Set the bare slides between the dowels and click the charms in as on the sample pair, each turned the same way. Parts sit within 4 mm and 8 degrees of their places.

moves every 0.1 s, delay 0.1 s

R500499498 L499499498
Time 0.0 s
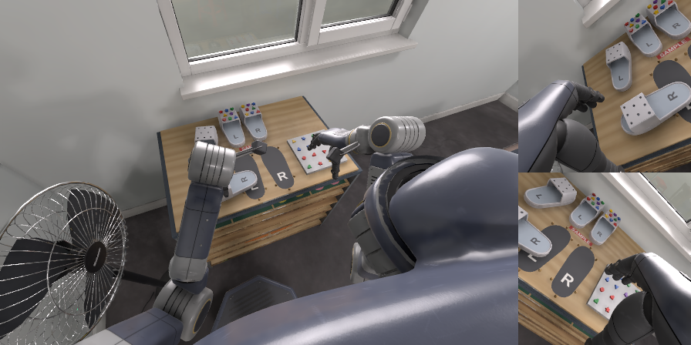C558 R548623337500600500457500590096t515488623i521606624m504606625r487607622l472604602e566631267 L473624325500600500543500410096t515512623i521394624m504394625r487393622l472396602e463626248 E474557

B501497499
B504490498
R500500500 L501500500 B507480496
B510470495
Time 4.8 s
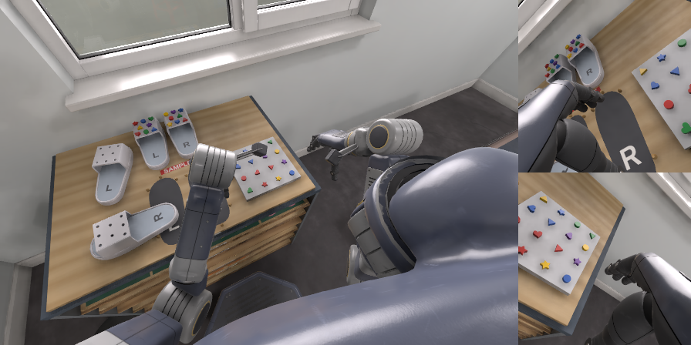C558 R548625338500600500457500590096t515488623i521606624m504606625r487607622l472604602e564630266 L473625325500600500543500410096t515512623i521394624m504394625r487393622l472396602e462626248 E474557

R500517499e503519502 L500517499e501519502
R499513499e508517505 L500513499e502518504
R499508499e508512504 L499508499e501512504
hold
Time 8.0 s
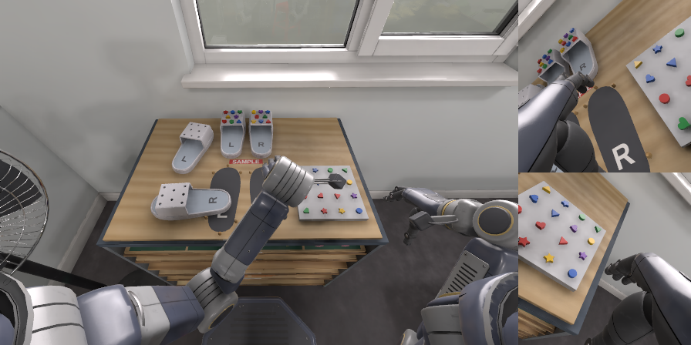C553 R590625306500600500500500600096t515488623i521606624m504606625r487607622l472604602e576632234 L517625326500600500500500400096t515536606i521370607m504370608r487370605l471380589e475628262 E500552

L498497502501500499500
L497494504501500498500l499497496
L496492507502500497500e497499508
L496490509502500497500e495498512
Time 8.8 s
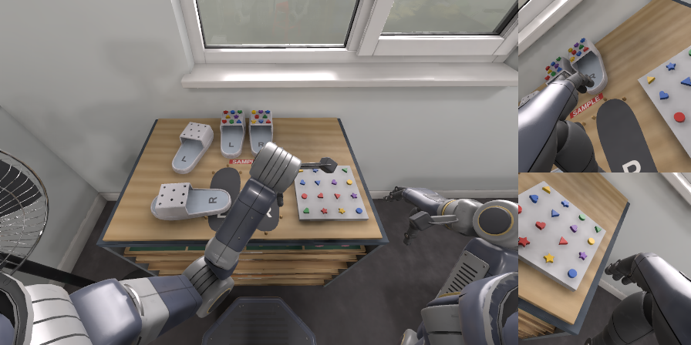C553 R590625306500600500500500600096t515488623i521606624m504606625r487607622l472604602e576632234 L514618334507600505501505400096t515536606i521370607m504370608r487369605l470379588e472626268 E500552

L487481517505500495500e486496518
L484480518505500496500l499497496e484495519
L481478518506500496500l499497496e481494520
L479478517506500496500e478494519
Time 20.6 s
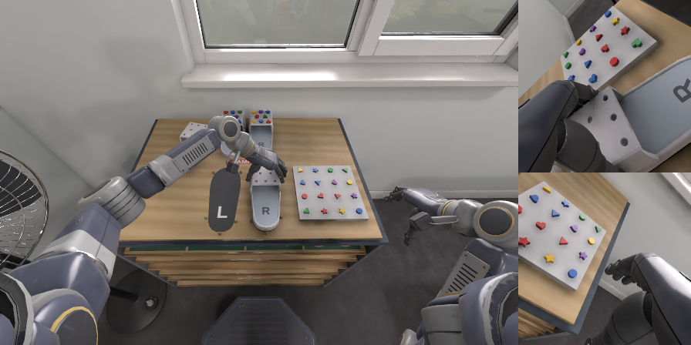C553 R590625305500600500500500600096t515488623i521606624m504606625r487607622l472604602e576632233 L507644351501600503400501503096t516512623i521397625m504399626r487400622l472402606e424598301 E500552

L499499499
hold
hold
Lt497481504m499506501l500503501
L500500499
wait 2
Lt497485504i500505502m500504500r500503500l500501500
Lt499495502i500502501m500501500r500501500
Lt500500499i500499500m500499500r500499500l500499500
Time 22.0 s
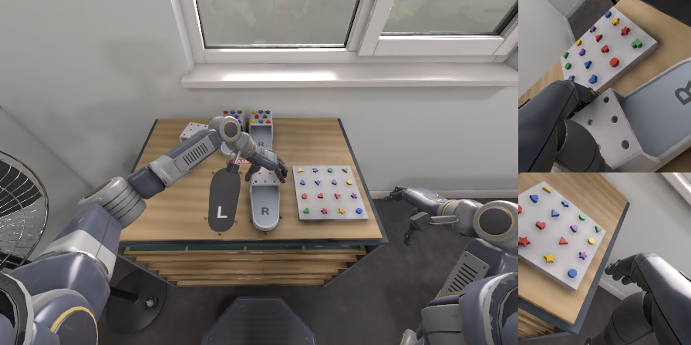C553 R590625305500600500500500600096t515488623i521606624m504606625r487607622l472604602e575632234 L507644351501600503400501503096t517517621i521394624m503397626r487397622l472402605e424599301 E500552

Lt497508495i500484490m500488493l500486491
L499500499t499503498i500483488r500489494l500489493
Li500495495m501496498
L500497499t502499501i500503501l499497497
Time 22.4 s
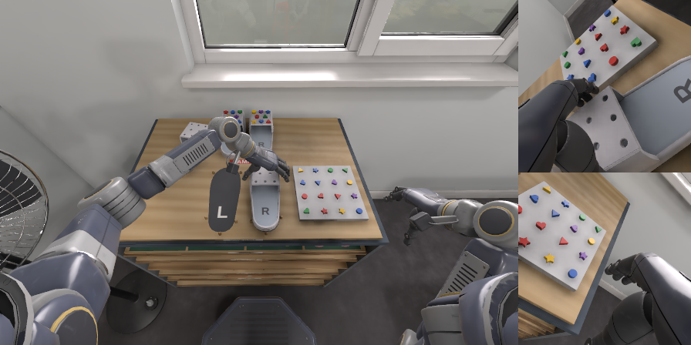C553 R590625305500600500500500600096t515488623i521606624m504606625r487607622l472604602e576632233 L507644351501600502400501503096t515524616i521378614m503384619r487384616l472389597e425599301 E500552

L500491499i500506504
L500483498t499500500
L499475498t499500500e497488506
L499469499e496484508
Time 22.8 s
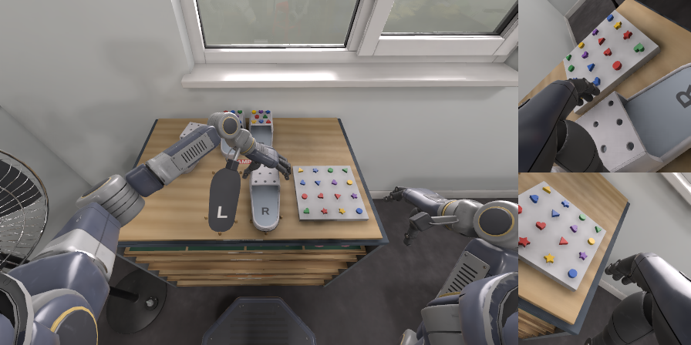C553 R590625305500600500500500600096t515488623i521606624m504606625r487607622l472604602e576632233 L507639350501600503400501503096t516523617i521383617m504383619r487382615l472389597e424598302 E500552

L499465499
L499465498
L499477498
hold
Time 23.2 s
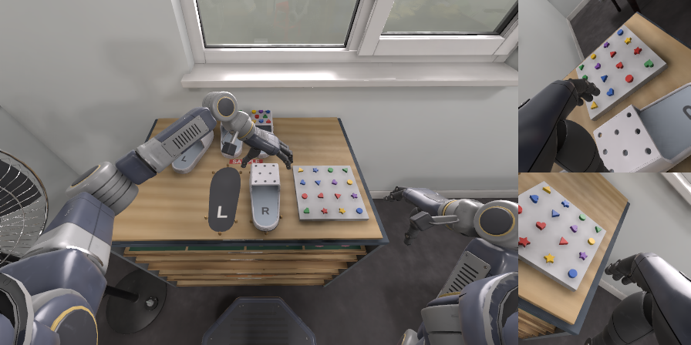C553 R590625305500600500500500600096t515488623i521606624m504606625r487607622l472604602e576632234 L507625350501600503400501503096t515523618i521384618m504383619r487382615l472389597e423591305 E500552

L500499499
hold
L499500500500499500500
L493500503500492500500
L487500507500485500500
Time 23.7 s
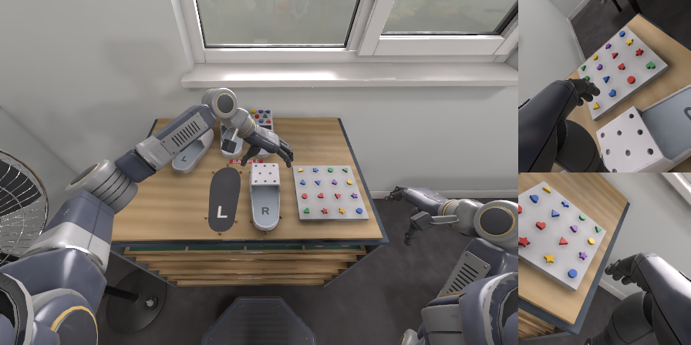C553 R590625305500600500500500600096t515488623i521606624m504606625r487607622l472604602e576632234 L507624351501600502400501501096t515523618i521384618m504383619r487382615l472389597e423590305 E500552

L484500509500482500500
L484500510500482500500e486499493
L484500510500482500500
L484499510501482500500
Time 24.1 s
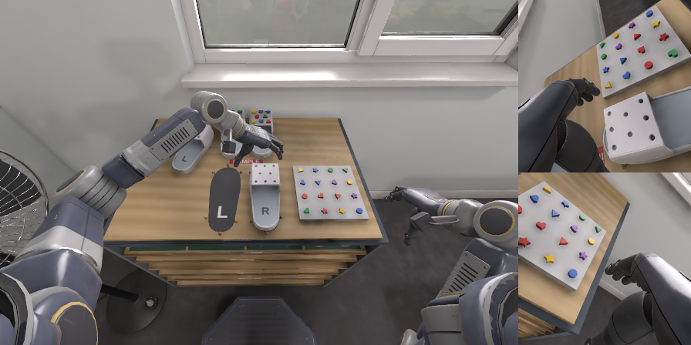C553 R590625305500600500500500600096t515488623i521606624m504606625r487607622l472604602e576632234 L500625355500600502403501474096t515523618i521384618m504383619r487382615l472389597e417591302 E500552

L484500509501481500500
L484500509500481500500
L485500509500482500500
L485500509500482500500
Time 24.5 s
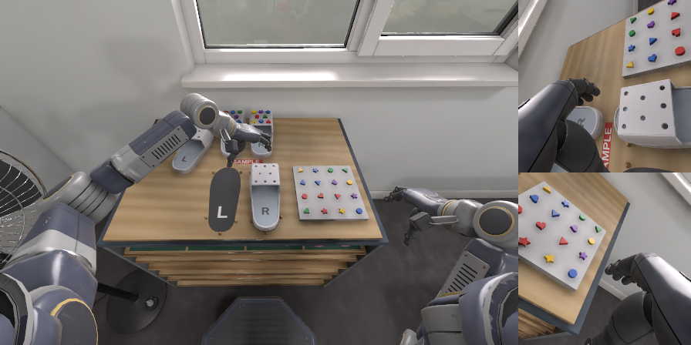C553 R590625305500600500500500600096t515488623i521606624m504606625r487607622l472604602e576632234 L493625360500600503415501448096t515523618i521384618m504383619r487382615l472389597e412592299 E500552

L484500509500482500500
L484499509500482501500e494497498
L485499509500481501500e495496499
L484500510500481500500
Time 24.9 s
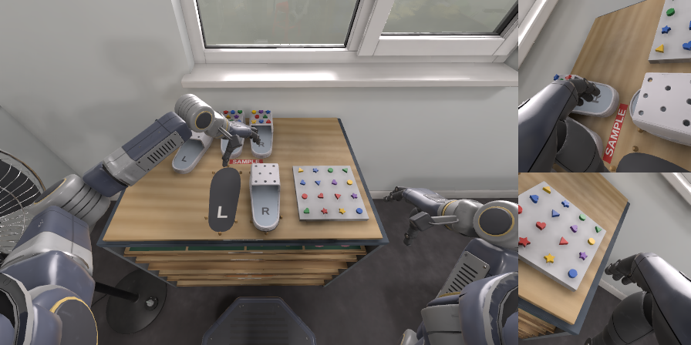C553 R590625305500600500500500600096t515488623i521606624m504606625r487607622l472604602e576632234 L487625364498600502432500427096t515523618i521384618m504383619r487382615l472389597e410592297 E500552

L484500510500482500500
L485500510501482500500
L485499509501482500500
L485500509500482500500
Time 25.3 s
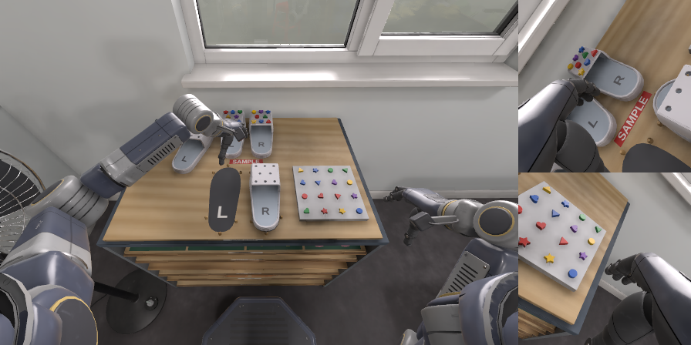C553 R590625305500600500500500600096t515488623i521606624m504606625r487607622l472604602e576632234 L480625369498600502455501411096t515523618i521384618m504383619r487382615l472389597e409592297 E500552

L485500510500481501500
L485500509500481500500e503496504
L484499509501482499500
L483500509502482498500
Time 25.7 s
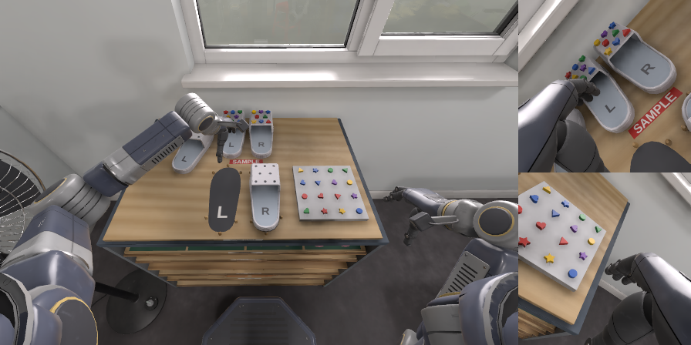C553 R590625305500600500500500600096t515488623i521606624m504606625r487607622l472604602e576632233 L473625373498600501482501402096t515523618i521384618m504383619r487382615l472389597e410592298 E500552

L484500509502482497500
L484500509502482496500
L484500509503483496500
L484500509503483496500
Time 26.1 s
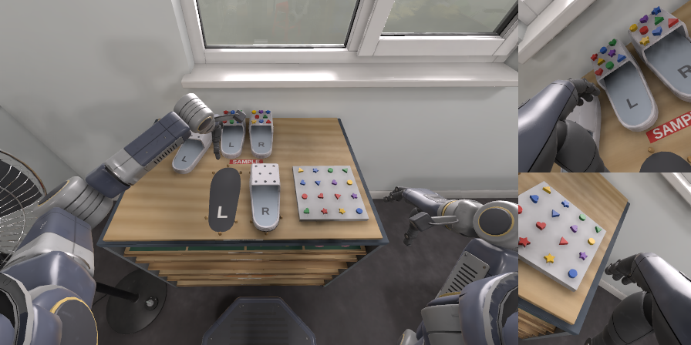C553 R590625305500600500500500600096t515488623i521606624m504606625r487607622l472604602e576632233 L467626378503600504509504401096t515523618i521384618m504383619r487382615l472389597e411593297 E500552

L484499509503482496500e502501501
L485500509503482496500e502500502
L484500509503482497500
L484500508503483496500
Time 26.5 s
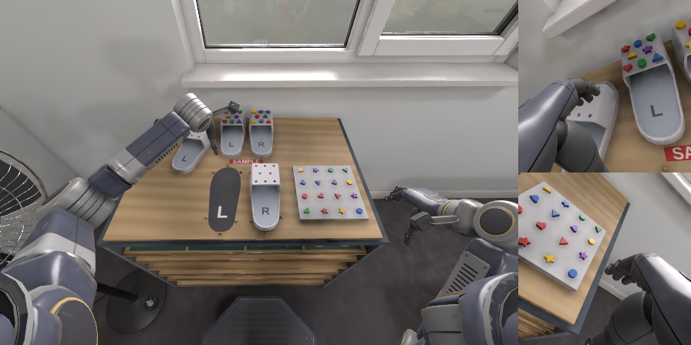C553 R590625305500600500500500600096t515488623i521606624m504606625r487607622l472604602e576632234 L460625383507599510536507407096t515523618i521384618m504383619r487382615l472389597e411594297 E500552

L484500508503483496500
L484500509503482496500
L485500509503482496500
L485500508503482496500
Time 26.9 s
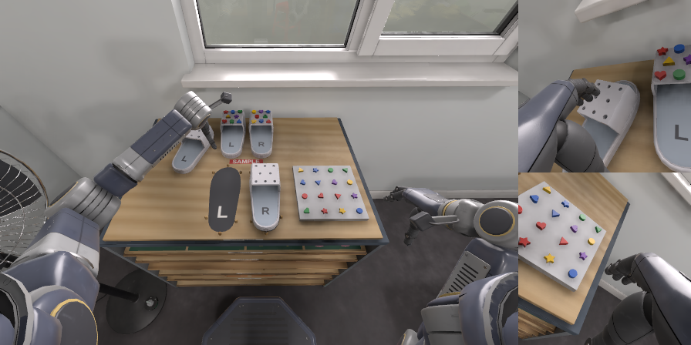C553 R590625305500600500500500600096t515488623i521606624m504606625r487607622l472604602e576632234 L453626387510598516560507420096t515523618i521384618m504383619r487382615l472389597e414595298 E500552

L484499508503482496500e506496505
L484499509503483496500
L485499509503483496500
L485501508503482496500
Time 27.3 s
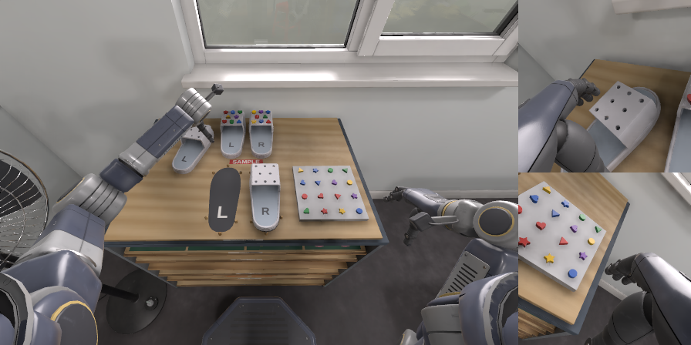C553 R590625305500600500500500600096t515488623i521606624m504606625r487607622l472604602e576632233 L446626392511597523579506439096t515523618i521384618m504383619r487382615l472389597e417594300 E500552

L485500508503482496500
L485500509503482496500
L485499509503483496500
L486499508503484497500
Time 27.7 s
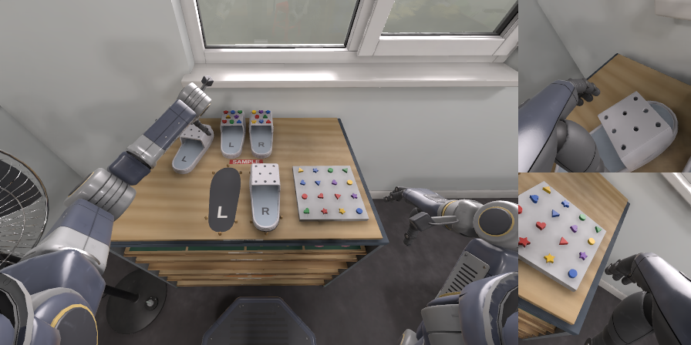C553 R590625305500600500500500600096t515488623i521606624m504606625r487607622l472604602e576632233 L440626396510595530593502463096t515523618i521384618m504383619r487382615l472389597e421593303 E500552

L490499504502490498500
hold
L499499499500499500500
hold
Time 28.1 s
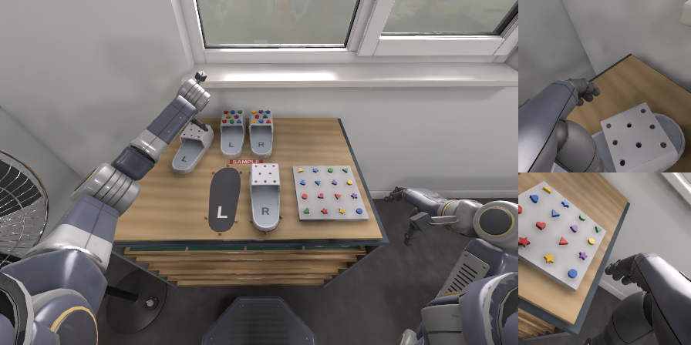C553 R590625305500600500500500600096t515488623i521606624m504606625r487607622l472604602e576632233 L437626398509594533597500475096t515523618i521384618m504383619r487382615l472389597e424592304 E500552

hold
L502516505
L503531511e512501503
L503533511
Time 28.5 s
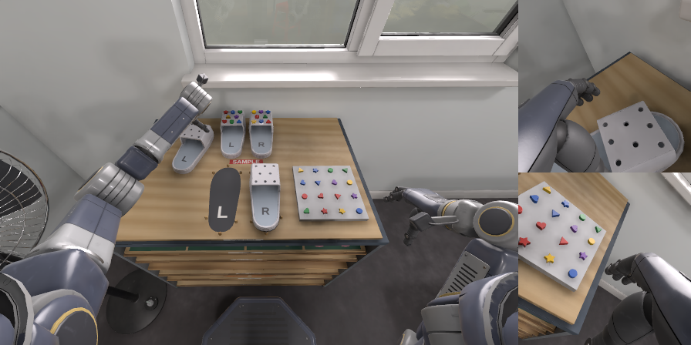C553 R590625305500600500500500600096t515488623i521606624m504606625r487607622l472604602e576632234 L437631400508594533597500475096t515523618i521384618m504383619r487382615l472389597e425592305 E500552

L502525508
L502519505
L501514503
L500508501
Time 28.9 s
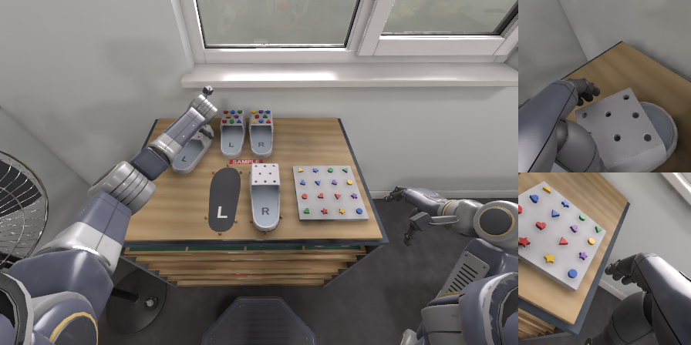C553 R590625305500600500500500600096t515488623i521606624m504606625r487607622l472604602e576632233 L438642404508594533597500475096t515523618i521384618m504383619r487382615l472389597e431593306 E500552

hold
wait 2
Lt500492504i500507505m500508505r501508505l500512508
Lt500488506i500511507m500512506r501512507l500515509
Li500512506m500512505r500512506
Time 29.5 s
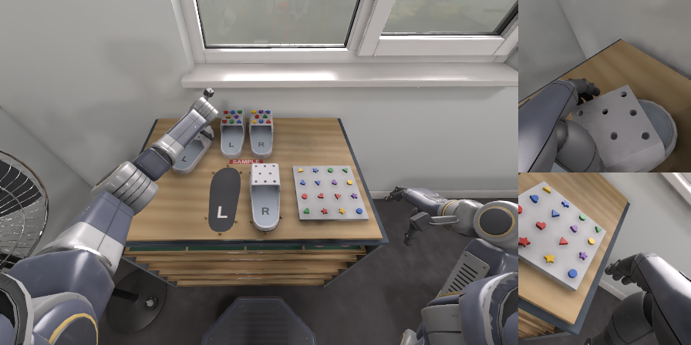C553 R590625305500600500500500600096t515488623i521606624m504606625r487607622l472604602e576632233 L438643404508594533597500475096t515522618i521384618m504385620r487384616l472391599e432593307 E500552

Lt500489504i500515504m500512502r500512503l500509504
Lt500496501i500503501m500510501r500511500l500505502
Lt500498500i500497499m500501500r500504500l499494497
Lt500490503i500499500m500501501r500501500
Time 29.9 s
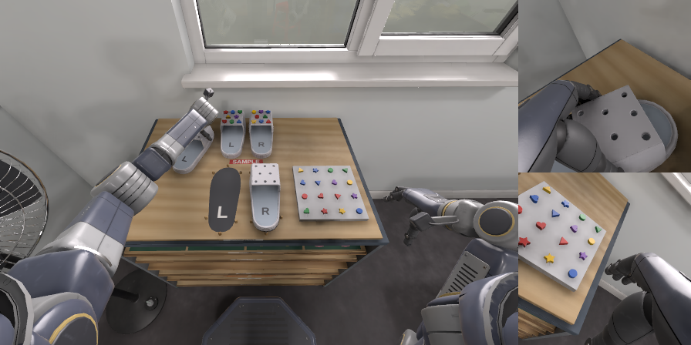C553 R590625305500600500500500600096t515488623i521606624m504606625r487607622l472604602e576632233 L438643404508594533597500475096t515513623i521397624m504398625r488398622l473409609e432593307 E500552

Lt499480505i500506502m500502501r500501501
Lt499476505i500510503m500506501r500503501
Lt499478504m500508501
L499496499
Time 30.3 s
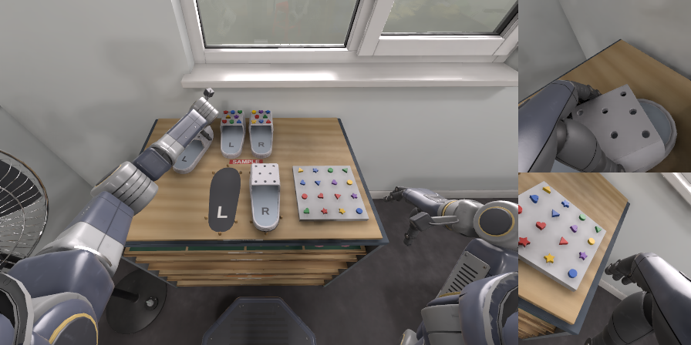C553 R590625305500600500500500600096t515488623i521606624m504606625r487607622l472604602e576632233 L438643404508594533597500475096t516510624i521394624m504396625r487396621l473404606e432593307 E500552

L499490499t499481503i499511503m500509501
L500481499r501506501
L500473499
L502470496
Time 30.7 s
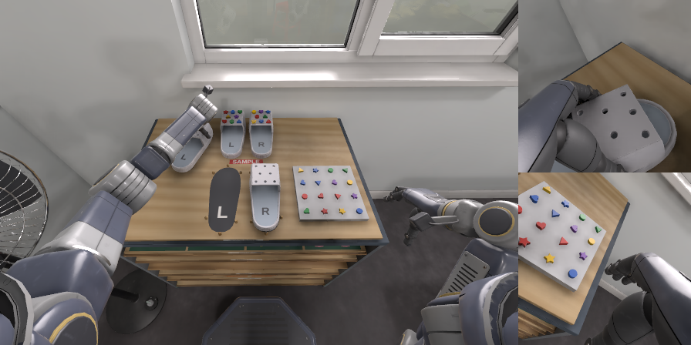C553 R590625305500600500500500600096t515488623i521606624m504606625r487607622l472604602e576632233 L438639404508594533597500475096t516508624i521395624m504396625r487396621l473404606e431592307 E500552

L506473490500499500500
L512482480500497500500
L519491468500495500500t498482503r501506501e493509494
L524497460500495500500e494513492
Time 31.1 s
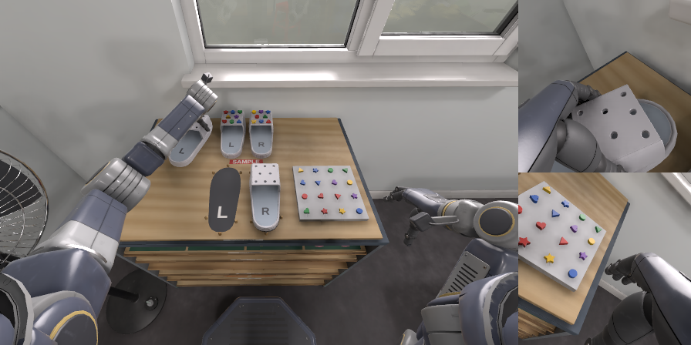C553 R590625305500600500500500600096t515488623i521606624m504606625r487607622l472604602e576632233 L441629400508594533597500477096t516508624i521395624m504397626r487397621l473404606e428591306 E500552

L525499458500495500500
L526500458500495500500
L526500457499495500500
L524500460499495500500
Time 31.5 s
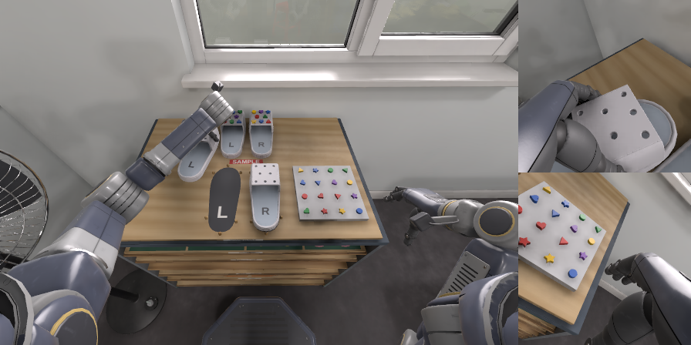C553 R590625305500600500500500600096t515488623i521606624m504606625r487607622l472604602e576632233 L451628383505594535599500485096t515508624i521395624m504397626r487397621l473404606e427598302 E500552

L521500466499496500500e506508497
L519500471500497500500e500497502
L520499472500497499500t498483503i500510503e487469514
L519499470500496499500e484447522
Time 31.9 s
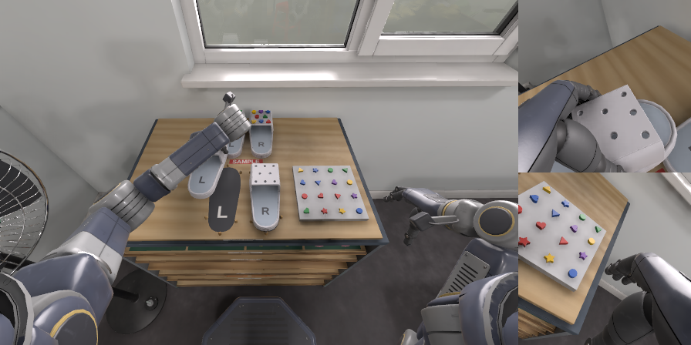C553 R590625305500600500500500600096t515488623i521606624m504606625r487607622l472604602e576632234 L461628368503594535600500491096t515508624i521395624m504397626r487397621l473403606e428601301 E500552

L516500468499495500500e492446521
L516505469499495500500e503462515
L516511471499496500500e509479510
L512515480499497500500e509493505
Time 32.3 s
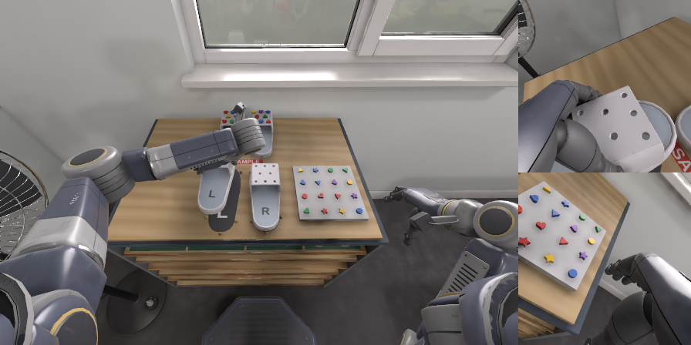C553 R590625305500600500500500600096t515488623i521606624m504606625r487607622l472604602e576632233 L469629355501594535600500497096t514509624i521395624m504397626r487397621l473403606e425582309 E500552

L505517491e506503501
L501513497
hold
hold
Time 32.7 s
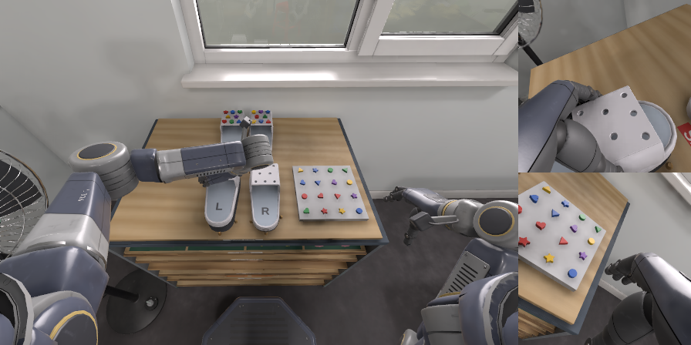C553 R590625305500600500500500600096t515488623i521606624m504606625r487607622l472604602e576632233 L472635350500594535600500500096t514509624i521395624m504397626r487397621l473403606e427581310 E500552

hold
L500502498
L500505498501499500500
L500507499
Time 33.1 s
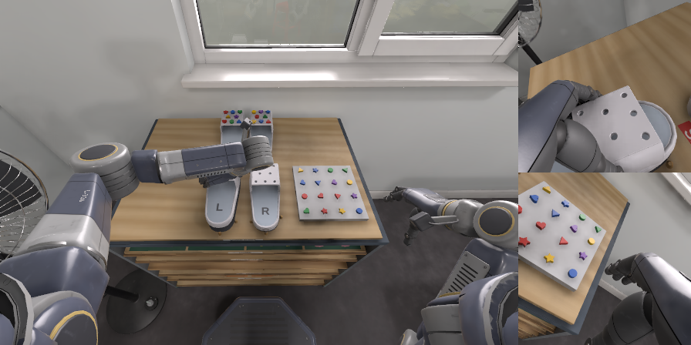C553 R590625305500600500500500600096t515488623i521606624m504606625r487607622l472604602e576632234 L472636349500594535600500500096t514509624i521395624m504397626r487397621l473403606e427581310 E500552

L499508499
L499509499
L499510499
L500508499t500482503m501507500r500506502
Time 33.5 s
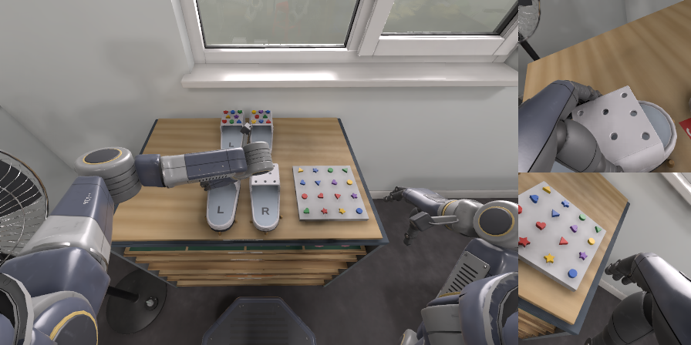C553 R590625305500600500500500600096t515488623i521606624m504606625r487607622l472604602e576632233 L472640349500594535600500501096t514509624i521395624m504397626r487397621l473403606e428584309 E500552

L500506499
hold
hold
L499499499t501483503r500504501
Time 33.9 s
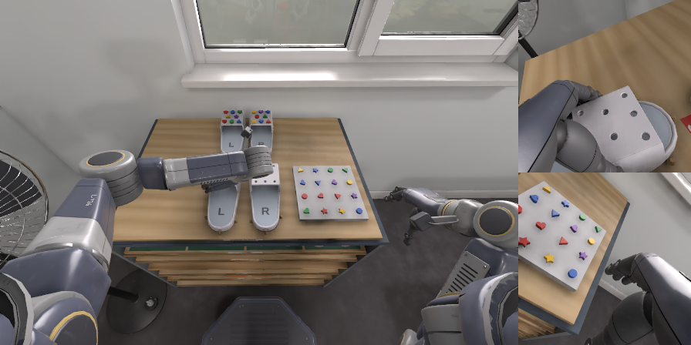C553 R590625305500600500500500600096t515488623i521606624m504606625r487607622l472604602e576632233 L472643349500594535600500501096t515509624i521395624m504397625r487397622l472402606e428585309 E500552

hold
Lt500487503i499507502m500505500r500503501
L500500499t500496501i500502501m500502500r500501500l500499500
Lt499501500i500499500m500499500r500499500
Lt500501500i500498499m500498500r500498500l500498499
Lt500502500i500498499m500496500r500497499l500497499
L499499499500500500500t500501500i500497498m500495499r500496498l500497498
Lt501510495i500488492m500488494r500490494l500486490
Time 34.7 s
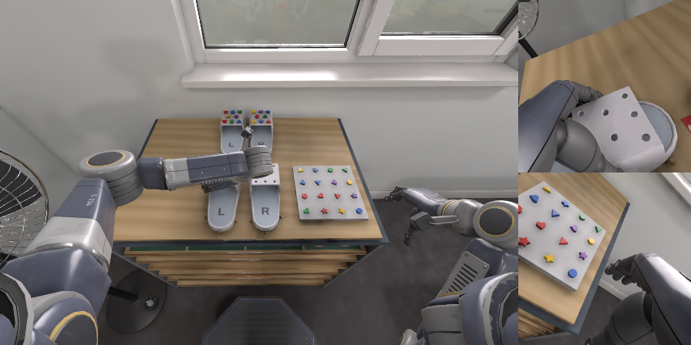C553 R590625305500600500500500600096t515488623i521606624m504606625r487607622l472604602e576632234 L472643349499594535600500501096t514515622i521392623m504394625r487395622l472400605e428585309 E500552

Lt499512492i500483488r500489494
Lt501509493i500485488
Lt501502498i500498498r501496498
L500498499t501498501i500506504l499496497
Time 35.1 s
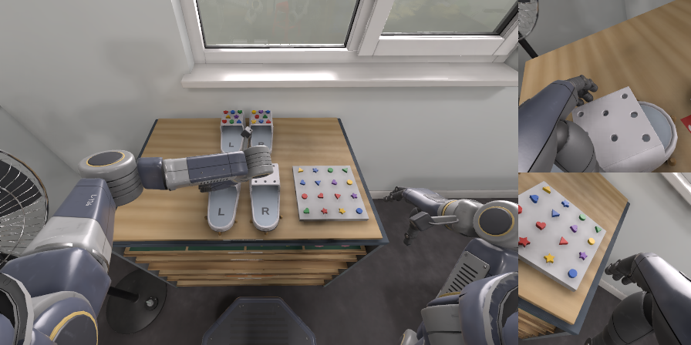C553 R590625305500600500500500600096t515488623i521606624m504606625r487607622l472604602e576632234 L472643349499594535600500500096t514525615i521376612m504383620r487384616l473389598e428585309 E500552

L500492497t502499502i500508506e500494502
L500483494t500499501e499490503
L499474491e497485504
L499468489e497471507
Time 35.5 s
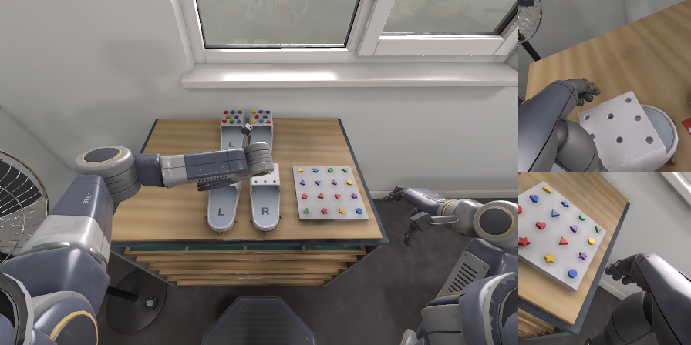C553 R590625305500600500500500600096t515488623i521606624m504606625r487607622l472604602e576632233 L472638348499594535600500500096t516523617i521384618m504383619r488383615l472386595e428583309 E500552

L500464490e500457509
L500461491e500451507
Re500500499 L500459492e501451504
L500461495e502458501
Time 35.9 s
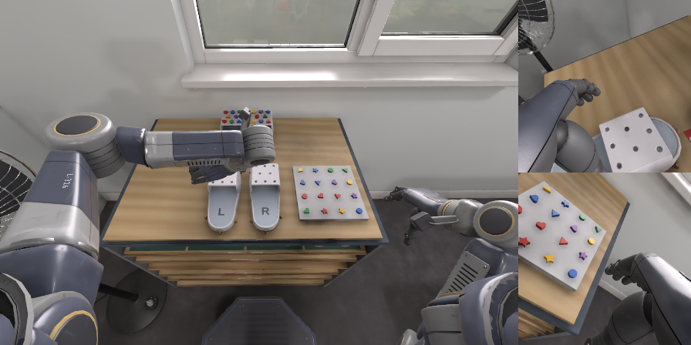C553 R590625305500600500500500600096t515488623i521606624m504606625r487607622l472604602e576632233 L472622344499593535600500500096t515523617i521384618m504383619r488383615l472386595e427567312 E500552

Re500500501 L500476497e501474499
hold
hold
L499499500
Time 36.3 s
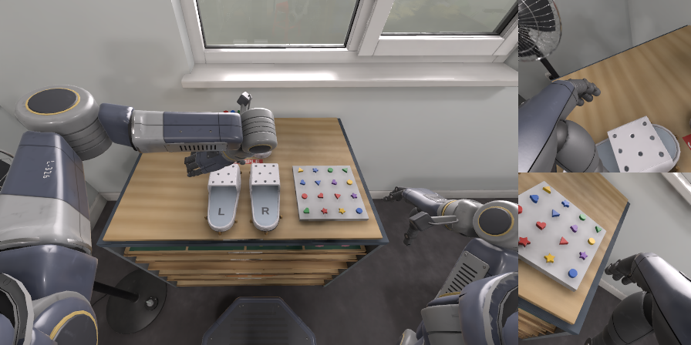C553 R590625305500600500500500600096t515488623i521606624m504606625r487607622l472604602e575632234 L472614343499594535600500500096t515523617i521384618m504383619r488383615l472386595e427555313 E500552

hold
hold
hold
L500500499499501500500
L500501499497501500500
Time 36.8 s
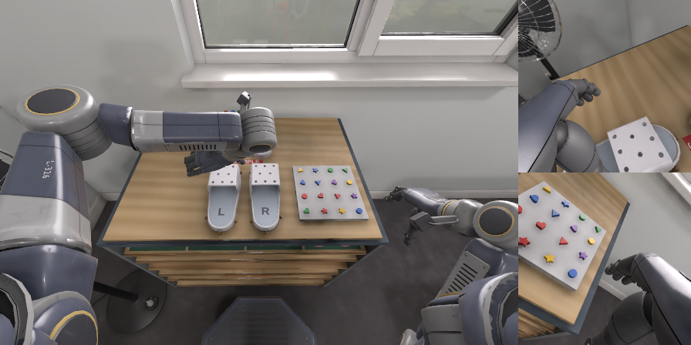C553 R590625305500600500500500600096t515488623i521606624m504606625r487607622l472604602e576632234 L472614343499594535600501500096t515523617i521384618m504383619r488383615l472386595e427555312 E500552

L500502499496502499500
L500503499494503499500
L499503498492504499500e495506499
L500503498490506498500
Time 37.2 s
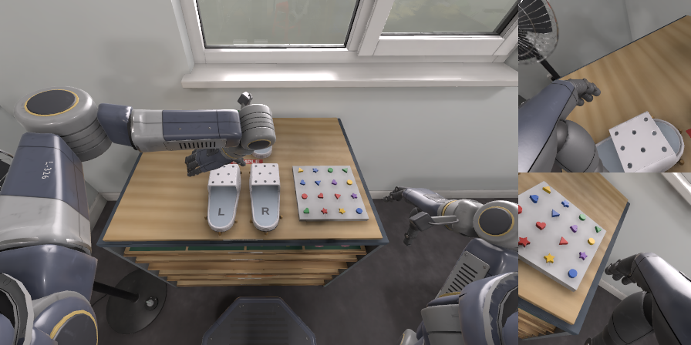C553 R590625305500600500500500600096t515488623i521606624m504606625r487607622l472604602e576632234 L472615343501596528600500497096t515523617i521384618m504383619r488383615l472386595e426555312 E500552

L500504499489507497500
L500504499488508497500e493507498
L500505498486509496500e493511498
L500505497485510495500e491511497
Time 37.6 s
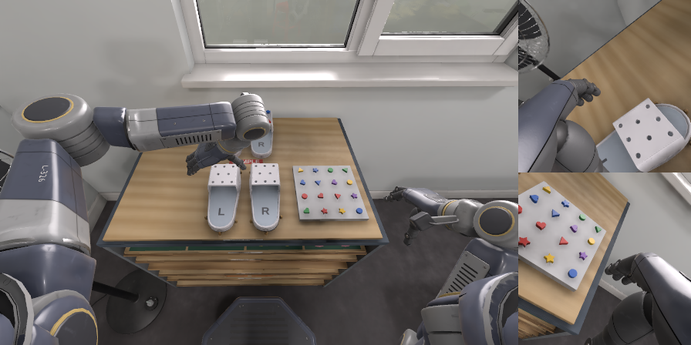C553 R590625305500600500500500600096t515488623i521606624m504606625r487607622l472604602e576632234 L473617342507599510599494486096t515523617i521384618m504383619r488383615l472386595e424558312 E500552

L500504498485511493500e492510497
L501503498484513492500e490510496
L501503498484514491500
L500502498484516489500e490514495
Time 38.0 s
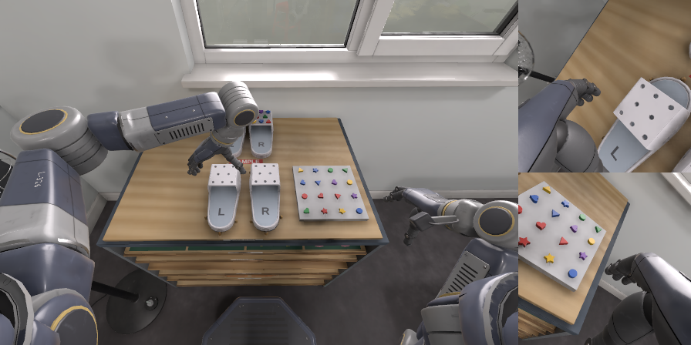C553 R590625305500600500500500600096t515488623i521606624m504606625r487607622l472604602e576632234 L474619340517597483593479472096t515523617i521384618m504383619r488383615l472386595e420562310 E500552

L499501498485517487500
L498500498486518486500
L498498499487519484500e491515494
L497497500488520482500
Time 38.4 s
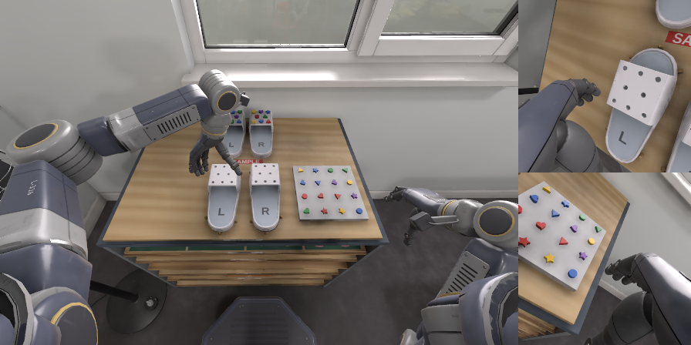C553 R590625305500600500500500600096t515488623i521606624m504606625r487607622l472604602e576632234 L474619339527586457577454457096t515523617i521384618m504383619r488383615l472386595e416568308 E500552

L495496501490521481500
L493495502492522480500e491515492
L491495502494522478500
L490495503497522477500
